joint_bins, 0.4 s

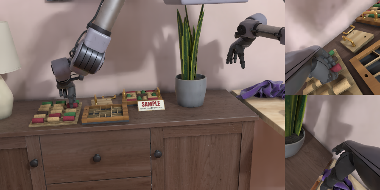R joints -37 28 137 9 -61 23, 301 -329 185, 0 1 -100, 100 0 0, 96, tips 15 -12 123, 26 105 124, 5 106 125, -16 106 122, -40 102 103. L joints -6 29 87 40 -45 -18, 434 442 39, 0 0 -100, -98 19 0, 17, tips 15 -30 124, 22 -62 126, 5 -63 125, -11 -40 60, -27 -38 54. Torso joints 599. Base. Camera -1003 505 499, 92 -26 -29, -28 -96 -3

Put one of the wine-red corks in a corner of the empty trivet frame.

128 129 128 128 128 129 255 128 128 128 128 128 128 128 128 128 128 128 128 128 128 128 92 130 178 124 144 158 6 128 128 128 128 128 128 128 128 128 128 128 127 128 127 126 128 128 128 128
